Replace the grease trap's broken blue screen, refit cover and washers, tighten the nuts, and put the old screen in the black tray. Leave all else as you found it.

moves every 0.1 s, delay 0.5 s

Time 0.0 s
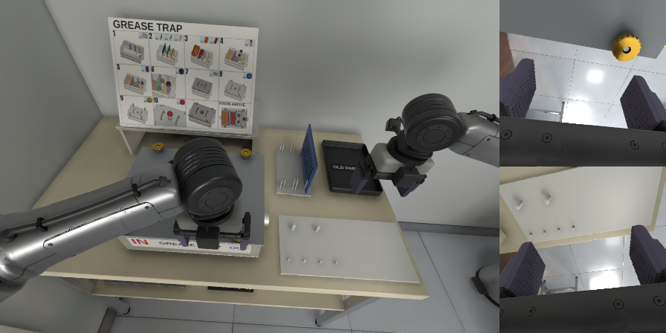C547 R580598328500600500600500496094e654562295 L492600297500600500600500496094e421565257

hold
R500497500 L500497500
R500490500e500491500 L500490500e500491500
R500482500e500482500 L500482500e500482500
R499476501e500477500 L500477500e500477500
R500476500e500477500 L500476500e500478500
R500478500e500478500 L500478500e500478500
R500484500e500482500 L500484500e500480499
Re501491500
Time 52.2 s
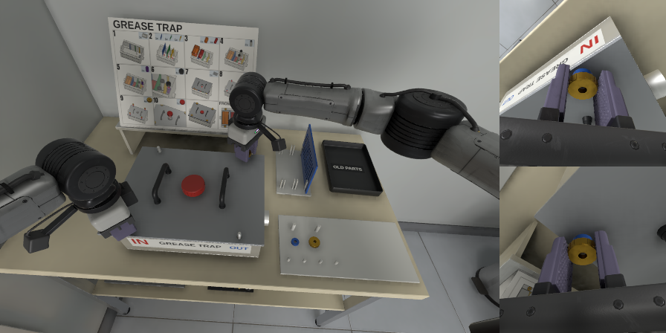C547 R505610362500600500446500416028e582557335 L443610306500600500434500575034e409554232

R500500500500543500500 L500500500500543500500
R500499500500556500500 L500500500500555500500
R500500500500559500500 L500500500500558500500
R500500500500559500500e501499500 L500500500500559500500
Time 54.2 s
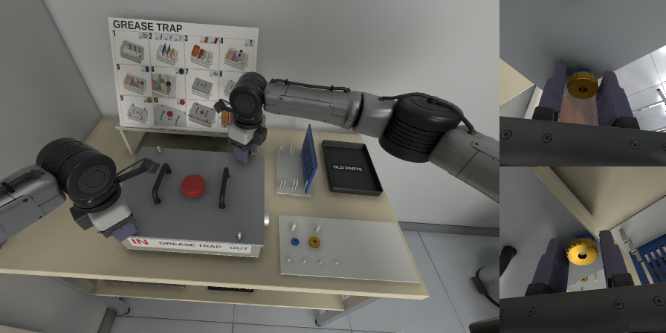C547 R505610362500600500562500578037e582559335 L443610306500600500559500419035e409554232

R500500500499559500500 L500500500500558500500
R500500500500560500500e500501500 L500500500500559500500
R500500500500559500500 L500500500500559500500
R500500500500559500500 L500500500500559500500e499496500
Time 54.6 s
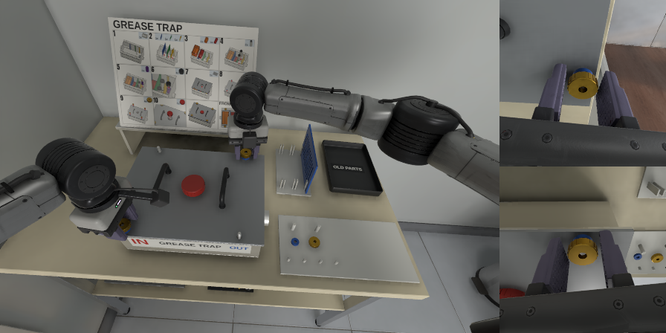C547 R505610362500600501600500502037e582561334 L443610306501600500475500403035e409554232

R500500500500558500464 L500500500500557500464
R500500500500539500500 L499499500500539500500
R500500500500516500500 L500500500500516500500
R500500500
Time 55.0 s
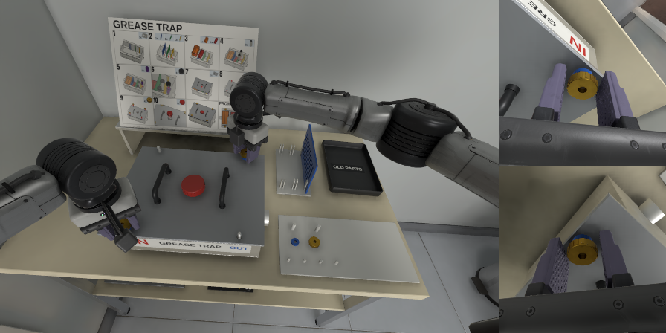C547 R505610362500600500566500425037e582562334 L443610306500600500410500456035e409554232

hold
L500500500500500500500
hold
hold
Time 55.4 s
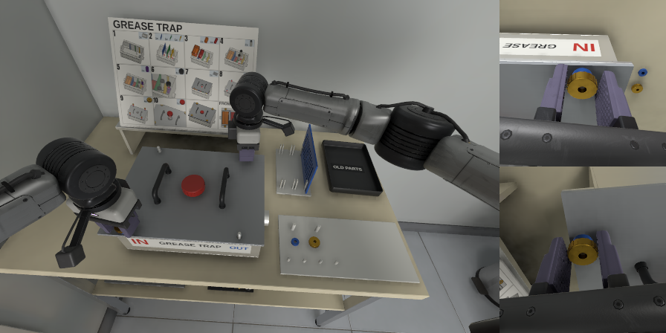C547 R506610362500600500505500400028e582564334 L443610306500600500402500522029e409553232

R500500500500476500500 L500500500500476500500
R500500500500451500500 L500500500500451500500
R500500500500441500500e501494501 L500500500500442500500
R500500500500441500500 L500500500500441500500
R500500500500441500500 L500500500500441500500
R500500500500441500500e501495501 L500500500500441500500
R500500500500441500500 L500500500500441500500
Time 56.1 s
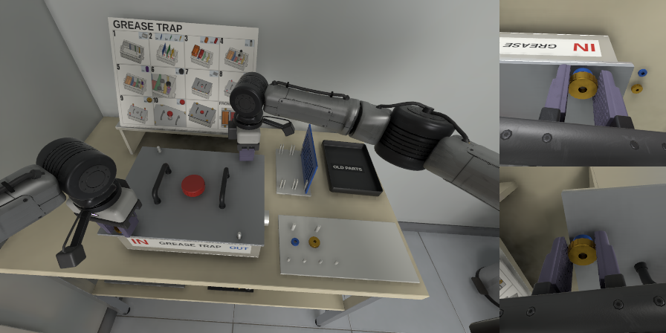C547 R506610362500600500517500401028e582564334 L443610306500600500400500510028e409553232

R500500500500441500500 L500500500500440500500
R500500500500441500500 L500500500500440500500
R500500500500441500500e501496500 L500500500500441500500
R500500500500441501500 L500500500500441500500
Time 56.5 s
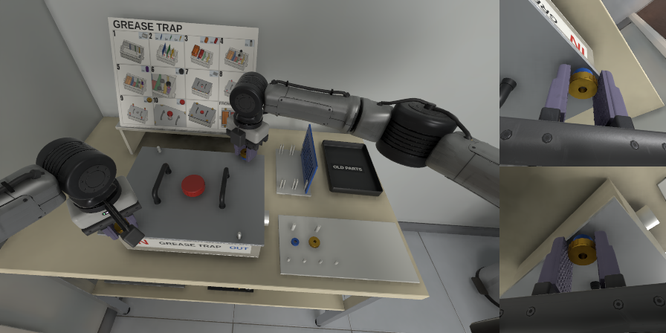C547 R505610362500600500586500449028e582562334 L443610306500600500428500430028e409553232

R500500500500441501500 L500500500500442500500
R500500500500441500500e500494501 L500500500500441500500
R500500500500441500500 L500500500500441500500e499498499
R501500500500441500500 L500500500500441500500
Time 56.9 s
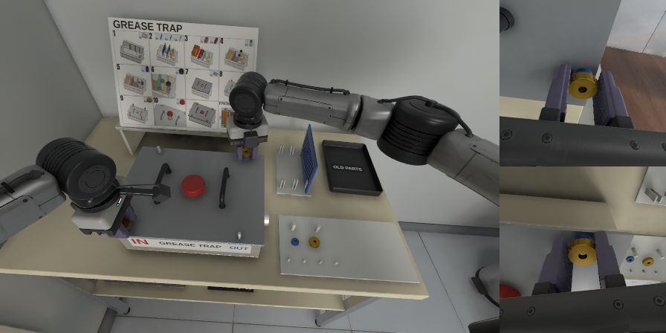C547 R505610362500600500594500533028e582561334 L443610306500600500508500400028e409554232

R501500500500441500500 L500500500500441500500
R501500500500441500500 L500500500500441500500
R500500500500441500500 L500500499500441500500
R500500500500441500500e501495500 L500500499500441500500
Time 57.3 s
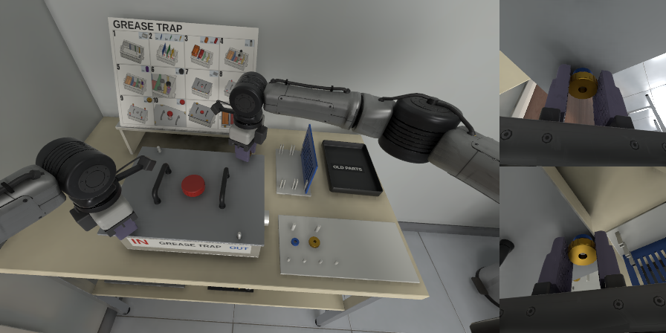C547 R505610362500600500534500594028e582559335 L443610306500600500582500442028e410554232

R500500500500441500500 L500500500500441500500
R500500501500441500500 L500500500500441500500
R500500501500441501500 L500500500500441500500
R500500501500440501500e501497501 L500500500500440500500
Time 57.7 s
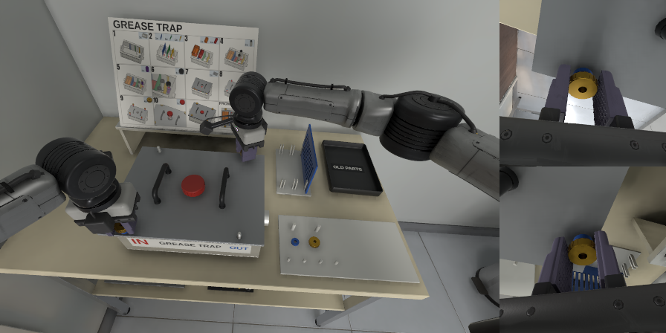C547 R505609362500600500450500587028e582558335 L443609306500600500597500525028e409554232

R500500500500441501500 L500500500500441500500
R500500500500441501500 L500500500500441500500e499497499
R500500500500444500510 L500500500500444500510
R500500500500465500509 L500500500500465500508
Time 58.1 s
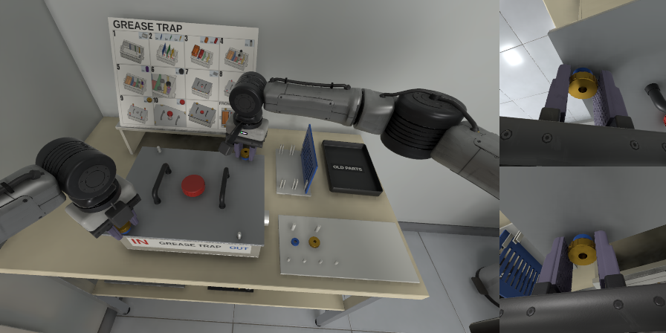C547 R505609362500600500402500518028e582557335 L443609306500600500543500590028e410554232

R500500500500487501500 L500500500500487500500
hold
hold
hold
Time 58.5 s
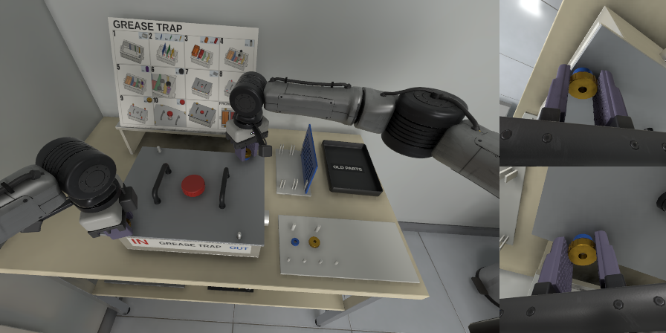C547 R505609362500600500424500436028e582557335 L443609306500600500458500591028e409554232

R500500500500504500500 L500500500500504500500
R500500500500524500500 L500500500500524500500
R500500500500546500500e500500500 L500500500500546500500
R500500500500557500500 L500500500500557500500
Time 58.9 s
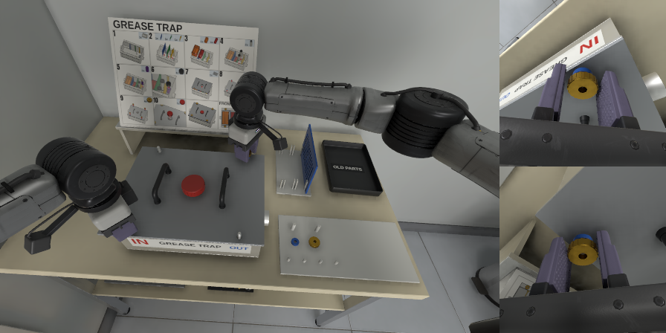C547 R506609362500600500447500415036e582557335 L443609306500600500432500573036e409554232

R500499501500559500500 L500500500500559500500
R500500500499560500500e499500500 L500500500500559500500
R500500500499559500500 L500500500500559500500
R500500500500559500500 L500500500500559500500
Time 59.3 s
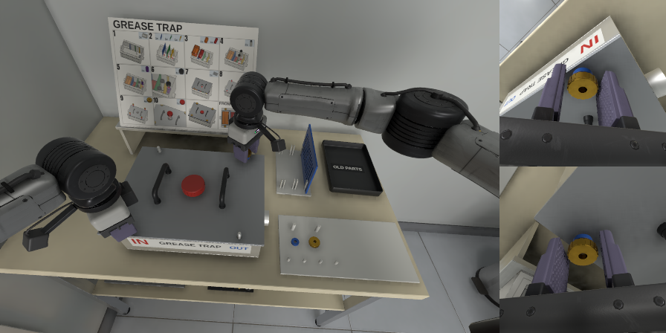C547 R506609362500600500435500424037e583557335 L443609306500600500443500582036e409554232

R500500500500559500500 L500500500500559500500
R500500500500559500500e499500500 L500500500500559500500
R500500500500559500500 L500500500500560500500
R499500500500559500500 L500500500500560500500
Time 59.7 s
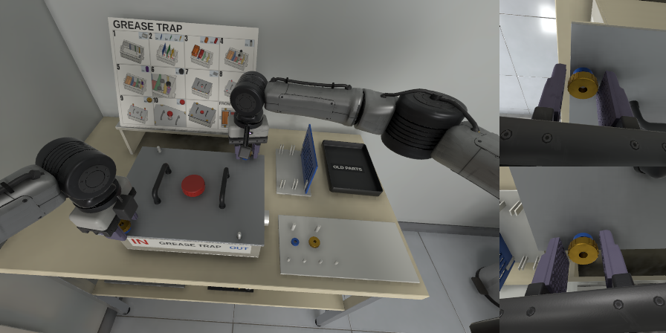C547 R506609362500600500400500499037e583557335 L443609306500600500525500597036e409554232

R500501500499559500500e498501500 L500501500500559500500
R500500499499559500500 L500500500500559500500
R500499500500560500500 L500500500500559500500
R500500500500559500500 L500500500500559501500e499497500
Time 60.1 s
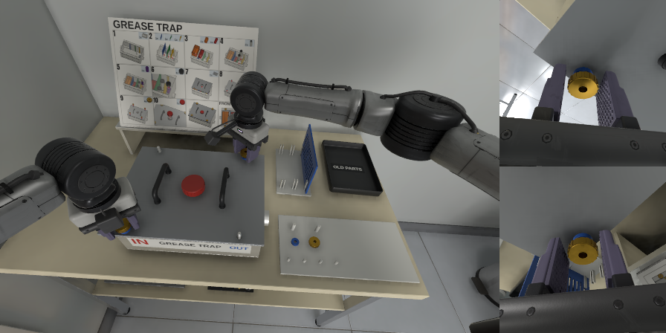C547 R506609362500600500435500576037e583558335 L443609306500600500590500543036e409554232

R500500500500559500500 L500500500500559501500
R500500500500559500500e500501500 L500499500500559500500
R500500500500560500500 L500500500500560500500
R500500500500559500500 L500500500500559500500
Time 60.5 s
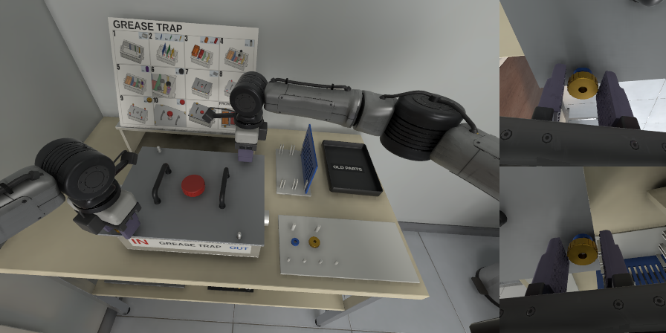C547 R505609362500600500516500599037e582558335 L443610306500600500591500458036e409554232

R500500500499559500500 L500500500500559500500
R500501500499559500500e501502499 L500500500500559500500
R500500500500559500500 L500500500500559500500
R500499500500559500500 L500500500500559500500
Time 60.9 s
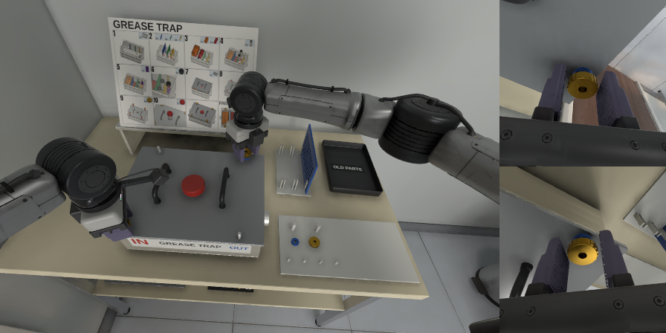C547 R505609362500600500586500550037e582560335 L443609306500600500526500403036e409553232

R500500500500559500500 L500500500500559500500
R500501500500559500500e499502500 L500500500500559500500
R500501500500555500464 L500500500500555500464
R500500500500535500500 L500500500500535500500
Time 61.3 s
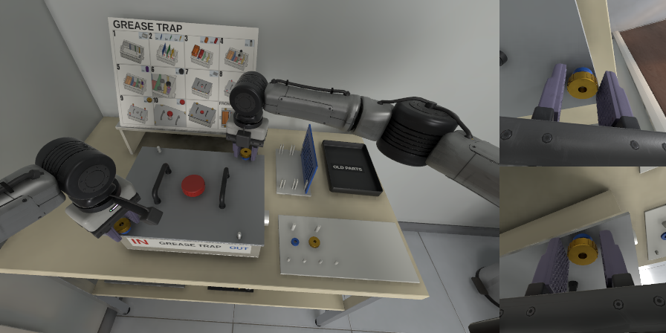C547 R505609362500600500594500466037e582561334 L443609306500600500442500418036e409554232

R500500500500513500500 L500500500500513500500
hold
hold
hold
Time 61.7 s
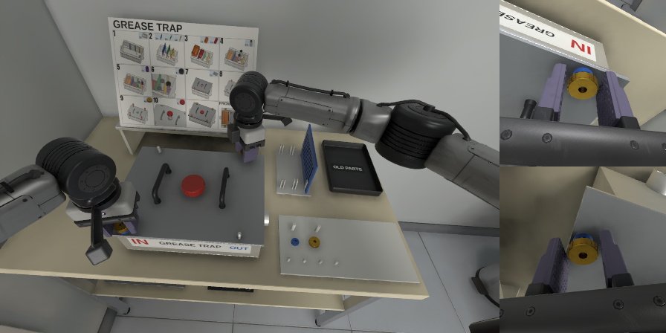C547 R505609362500600500534500406037e582563334 L443609306500600500400500492036e409554232

hold
hold
R500499500500476500500 L500500500500476500500
R500499500500451500500 L500500500500451500500e499497499
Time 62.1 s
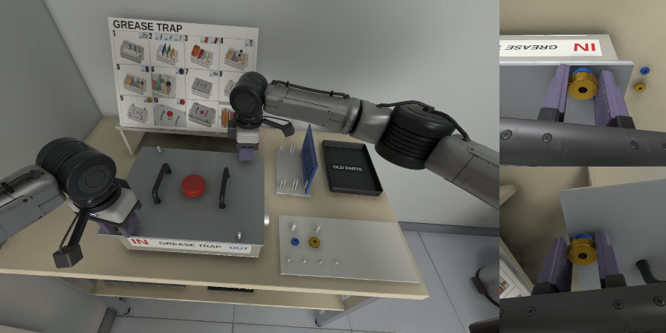C547 R505609362500600500503500400028e582564334 L443609306500600500403500523028e409554232

R500499500500441500500 L500500500500441500500
R500499500500441500500e501494501 L500500500500441500500
R500499500500441500500 L500500500500441500500
R500499500500441500500 L500500500500441500500
R500499500500441500500e500494501 L499500500500441500500
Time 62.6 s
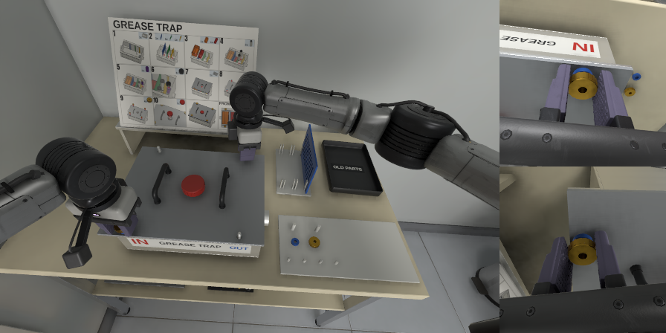C547 R505609362500600500527500404028e582563334 L443609306500600500400500499028e409554232

R500499500500441500500 L499500500500441500500
R500499500500441500500 L499500500500441500500
R500499500500441501500 L499500500500440500500
R500499500500441501500e503497501 L499500500500440500500
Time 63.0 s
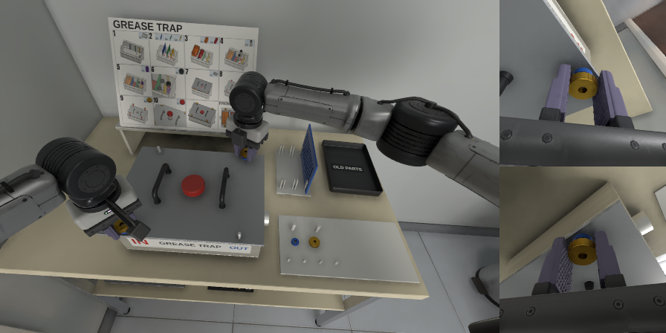C547 R505609362500600500591500459028e582562334 L443609306500600500436500423028e409553232

R500499500500441500500 L499500500500441500500
R500499500500440500500 L499500500500441500500
R500499500500440500500e500494501 L499500499500441500500
R500499500500441500500 L500500499500441500500
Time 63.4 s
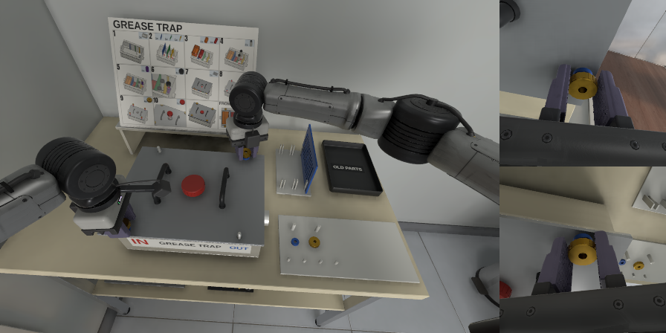C547 R505609362500600500590500544028e582560334 L443609306500600500518500402028e409554232

R500499500500441500500 L500500499500441500500
R500499500500441500500 L500500499500441500500e500498501
R500499500500441500500 L500500499500440500500
R500499500500441500500 L500500499500441500500
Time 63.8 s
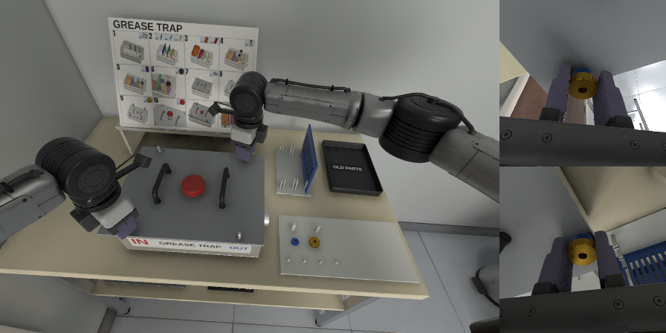C547 R505609362500600500524500597028e582559335 L443609306500600500587500451028e410554232

R500499500500440500500e502496500 L500500499500441500500
R500499500500441500500 L500500499500441500500
R500499500500441500500 L500500500500440500500
R500499500500441500500e501497500 L500500500500441500500
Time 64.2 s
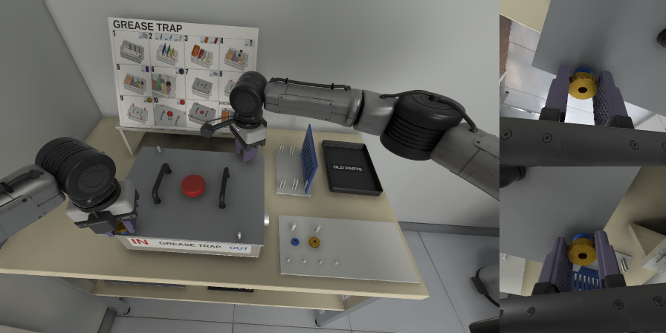C547 R505609362500600500441500581028e582558335 L443609306500600500594500535028e409554232

R500499500500441500500 L500500500500441500500
R500499500500440500500 L500500500500441500500
R500499500500445500510e502497500 L500500500500445500510
R500499500500465500509 L500500500500465500508
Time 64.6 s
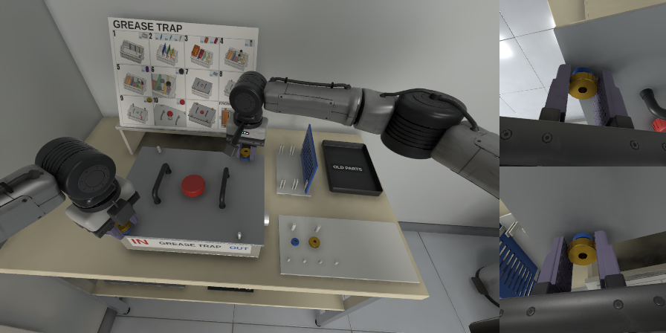C547 R505609362500600500400500507028e582557335 L443609306500600500532500595028e409554232

L500500500500487500500
hold
R500500500
R500501500500500500500
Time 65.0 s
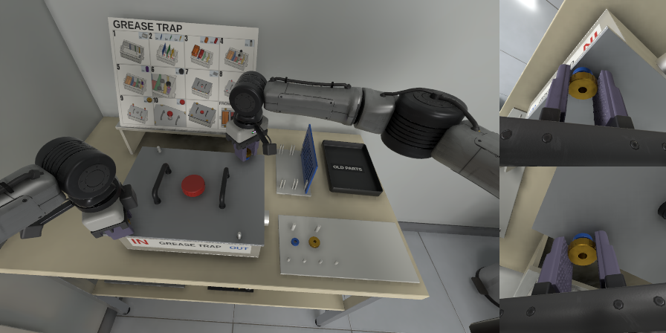C547 R505609362500600500431500428028e582557335 L443609306500600500449500586028e410554232

R500501500500504500500 L500500500500504500500
R500500500500524500500 L500500500500524500500
R500500500500546500500 L500500500500546500500e499496500
R500500500500557500500 L500500500500557500500
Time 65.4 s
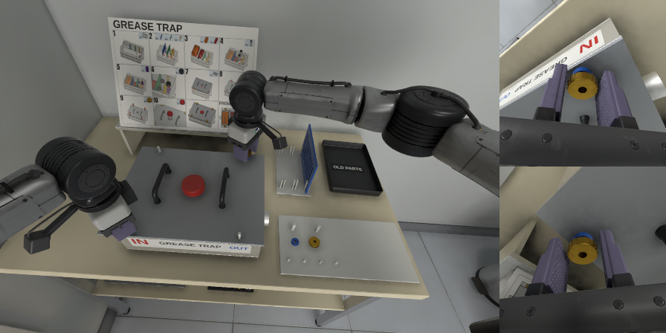C547 R505609362500600500447500415037e582556335 L443609306500600500432500573036e410554232

R500500500500559500500e501499500 L500499500500559500500
R500500500500559500500 L500500500500559500500
R500500500500559500500 L500500500500559500500
R500500500500559500500 L500500500500559500500
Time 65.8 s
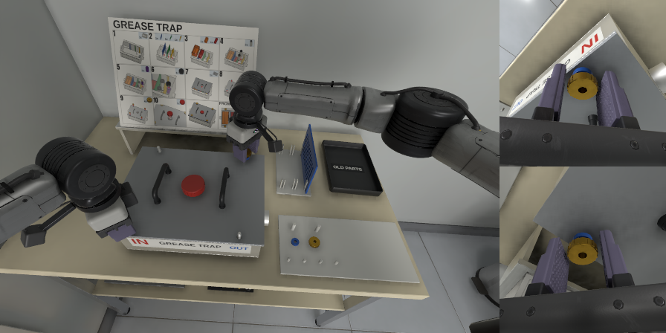C547 R505609362500600500429500430037e582556335 L443609306500600500451500587036e410554232

R500500500500559500500e501500500 L500500500499559500500
R500500500500560500500 L500500500499560500500
R500500500500560500500 L500500500500560500500
R500500500500559500500e500500500 L500500500500559500500
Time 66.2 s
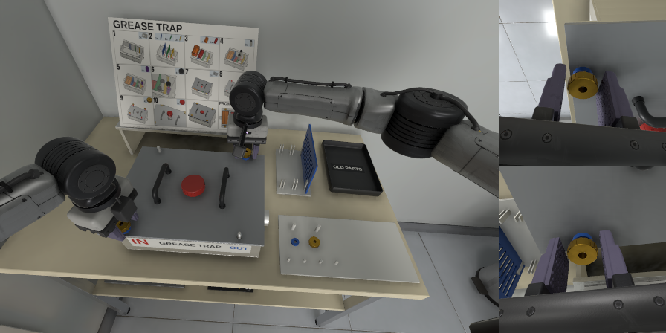C547 R505609362500600500400500510037e582557335 L443609306500600500535500594036e409553232

R500500500500559500500 L500500500500559500500
R500499500500559500500 L500500500500559500500
R500501500500559500500 L500500500500559500500
R500501500499559500500e501502499 L500500500500559500500
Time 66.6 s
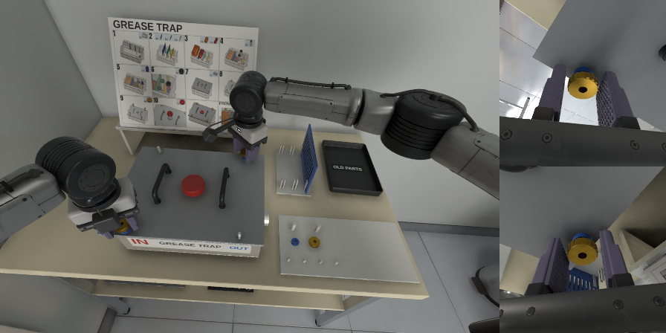C547 R505609362500600500444500583037e582558335 L443609306500600500595500532036e409554232

R500500500500559500500 L500500500500559500500
R500499500500559500500 L500500500500559500500
R500500500500559500500 L500500500500559500500
R500500500500560500500e500500500 L500500500500560500500
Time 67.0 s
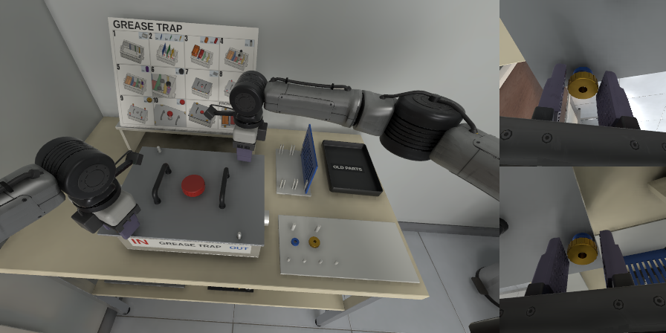C547 R505609362500600500527500596037e582558335 L443609306500600500586500448036e409554232

R500500500500559500500 L500500500500559500500
R500500500500559500500 L500500500500559500500e499496500
R500500500500559500500 L500500500500559500500
R500500500500559500500 L500500500500559500500
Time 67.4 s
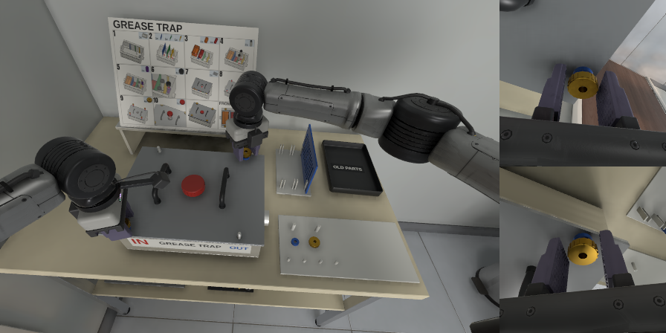C547 R505609362500600500591500541037e582560335 L443609306500600500515500401036e409554232

R500500500500559501500e502504500 L500500500500559500500
R501500500500559500500 L500500500500559500500
R500500500500555500463 L500500500500555500464
R499500499500535500500 L500500500500535500500
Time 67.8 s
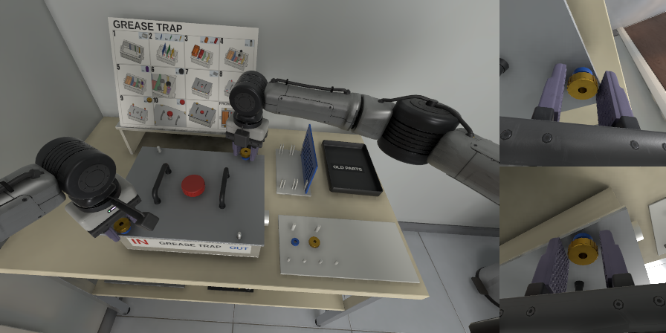C547 R505609362500600500590500456037e582561334 L443609306500600500434500425036e409553232

L500500500500513500500
R500500500
R500500501500500500500
hold
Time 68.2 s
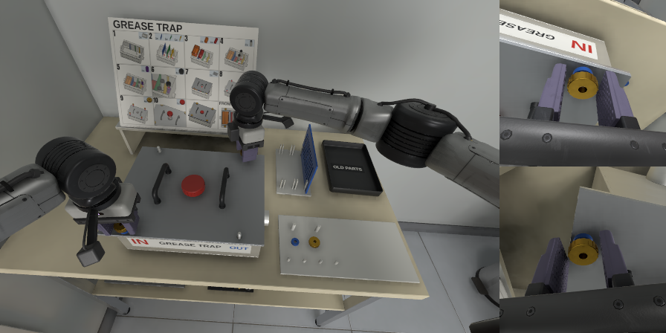C547 R506609362500600500524500403037e582563334 L443609306500600500400500502036e409553232

hold
hold
R500500500500476500500e501495501 L500500500500476500500
R500500500500451500500 L500500500500451500500
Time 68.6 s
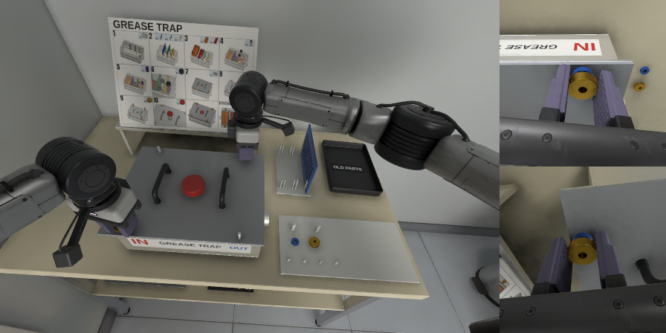C547 R505609362500600500504500400028e582564334 L443609306500600500403500523028e409553232

R500500500500441500500 L500500500500441500500
R500500500500441500500 L500500500500441500500
R500500500500441500500e501495501 L500500500500441500500
R500500500500441500500 L500500500500441500500
R500500500500441500500 L500500500500441500500
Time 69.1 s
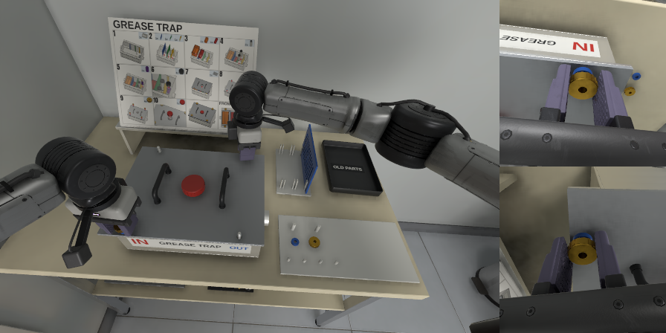C547 R505609362500600500527500404028e582563334 L443609306500600500400500499027e409553232

R500500500500441500500e500495501 L500500500500441500500
R500500500500441500500 L500500500500441500500
R500500500500441500500 L500500500500441500500
R500500500500441500500 L500500500500441500500e499497499
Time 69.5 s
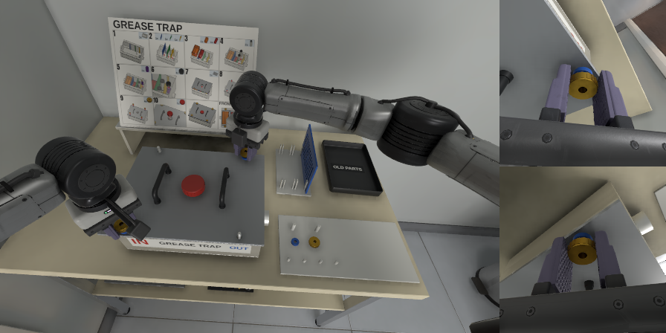C547 R505609362500600500591500459028e582561334 L443609306500600500436500423027e409553232

R500500500500441500500 L500500500500441500500
R500500500500441500500e501495500 L500500500500441500500
R500500500500441500500 L500500500500441500500
R500500500500441500500 L500500500500441500500
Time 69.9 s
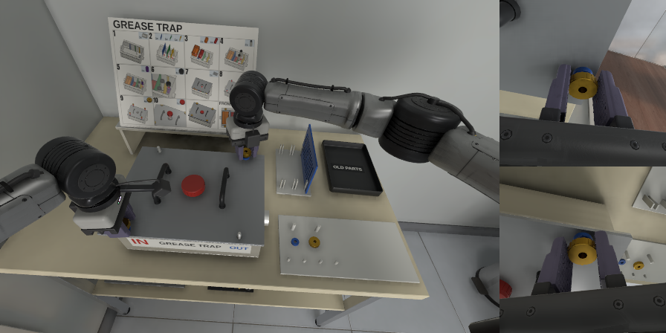C547 R505609362500600500590500544028e582560335 L443609306500600500519500402027e409554232

R500500500500441500500 L500500500500441500500
R500500500500441500500e500496501 L500500500500441500500
R500500500500441500500 L500500500500441500500
R500500500500441500500 L500500500500441500500
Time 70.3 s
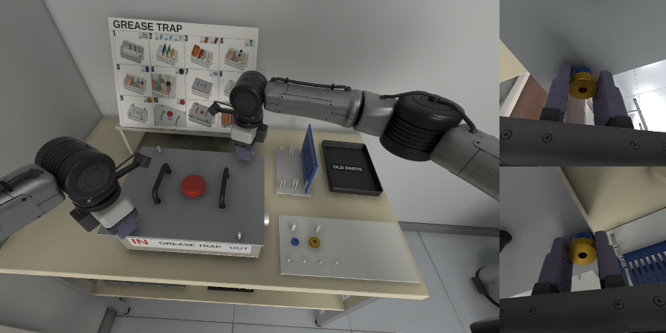C547 R505609362500600500524500597028e582559335 L443609306500600500587500451027e409553232

R500500500500441501500 L500500500500441500500e500498501
R500500500500441500500 L500500500500441500500
R500500500500440500500e500496500 L500500500500440500500
R500500500500441501500 L500500500500441500500
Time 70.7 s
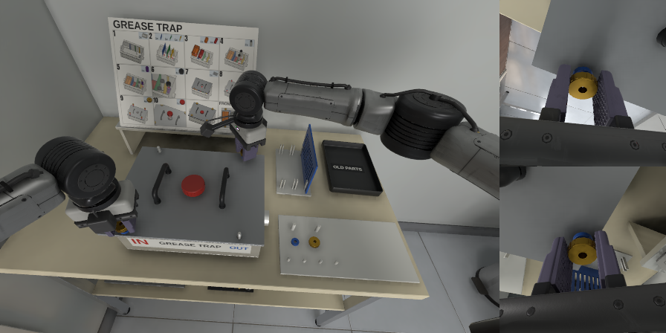C547 R505609362500600500441500581028e582558335 L443609306500600500593500536027e409554232

R500500500500441500500 L500500500500441500500
R500500500500441500500 L500500500500441500500
R500500500500444500510e501497500 L500500500500444500510
R500500500500465500508 L500500500500465500508
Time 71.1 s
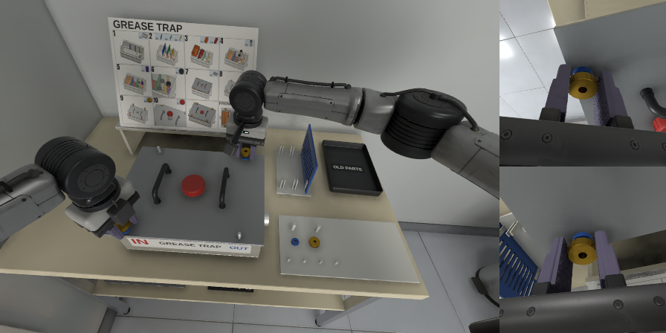C547 R505609362500600500400500507028e582557335 L443609306500600500533500595027e409554232

R500500500500487500500 L500500500500487500500
hold
R500500500500504500500 L500500500500504500500
R500500500500522500500 L500500500500522500500
